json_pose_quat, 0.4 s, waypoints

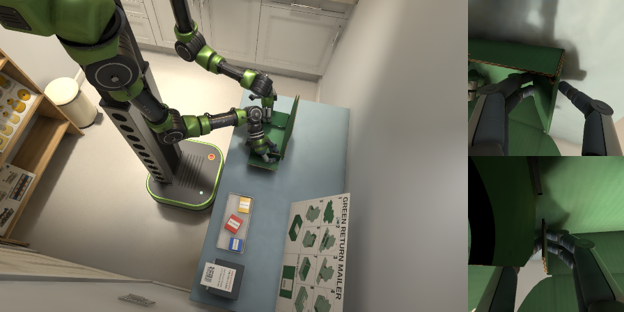R 544 -83 927, 60 -7 -79, 7 100 -4, 0, tips 0 -7 144, 12 7 146, -12 6 146. L 487 114 941, 24 -26 -94, 9 97 -24, 36, tips 0 28 144, 12 -27 146, -12 -24 146. Base. Camera 476 -634 2105, -8 40 -91, 97 22 1
{"right": {"position": [0.544, -0.083, 0.927], "rotation": [0.320, 0.026, 0.947, -0.030], "gripper": 0.000, "thumb": [0.000, -0.007, 0.144], "index": [0.012, 0.007, 0.146], "middle": [-0.012, 0.006, 0.146]}, "left": {"position": [0.487, 0.114, 0.941], "rotation": [0.125, 0.031, 0.983, -0.128], "gripper": 0.036, "thumb": [0.000, 0.028, 0.144], "index": [0.012, -0.027, 0.146], "middle": [-0.012, -0.024, 0.146]}, "base": [0.000, 0.000, 0.000]}

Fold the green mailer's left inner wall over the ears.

{"right": {"position": [0.543, -0.084, 0.924], "rotation": [0.317, 0.026, 0.948, -0.032], "thumb": [0.000, 0.017, 0.130], "index": [0.012, -0.012, 0.136], "middle": [-0.012, -0.012, 0.136]}, "left": {"position": [0.488, 0.118, 0.935], "rotation": [0.212, 0.041, 0.968, -0.131], "gripper": 0.013, "thumb": [0.000, 0.019, 0.143], "index": [0.012, -0.019, 0.145], "middle": [-0.012, -0.018, 0.145]}}
